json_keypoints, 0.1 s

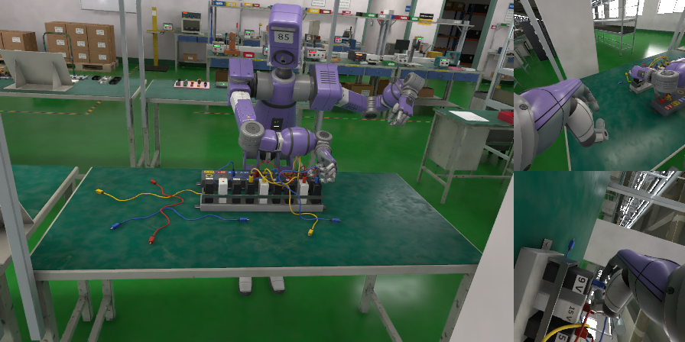R 545 67 124, 61 -72 -34, 77 64 3, 9, tips 18 30 107, 18 64 108, 6 45 72, -10 40 66. L 291 432 264, -5 -45 -89, -99 13 -1, 9, tips 17 -30 106, 18 -64 108, 7 -44 74, -10 -40 66. Base. Camera 1750 -324 692, -91 13 -40, 11 99 7
{"right": {"points": [471.2, 152.5, 164.7, 533.3, 57.2, 124.0, 555.7, 75.9, 124.8], "thumb": [17.7, 30.0, 106.8], "index": [18.2, 63.8, 107.7], "middle": [6.2, 44.6, 71.9], "ring": [-10.1, 40.1, 65.7]}, "left": {"points": [297.2, 485.5, 371.2, 276.6, 433.9, 263.8, 305.7, 430.1, 264.1], "thumb": [17.2, -29.7, 106.1], "index": [17.7, -64.2, 107.6], "middle": [6.5, -43.9, 73.9], "ring": [-10.0, -40.4, 65.9]}, "base": [0.0, 0.0, 0.000]}

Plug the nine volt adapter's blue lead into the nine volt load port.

{"right": {"points": [465.6, 158.3, 175.8, 527.6, 62.9, 134.9, 550.3, 81.9, 135.7], "thumb": [17.7, 29.5, 107.6], "index": [18.2, 63.9, 107.6], "middle": [6.3, 43.5, 74.1]}, "left": {"points": [297.2, 485.4, 371.2, 276.5, 433.9, 263.8, 305.7, 430.0, 264.0], "thumb": [17.2, -29.4, 106.3], "index": [17.2, -64.7, 108.5], "middle": [6.5, -43.9, 74.0], "ring": [-10.0, -40.4, 65.3]}, "base": [0.1, 0.1, 0.000]}
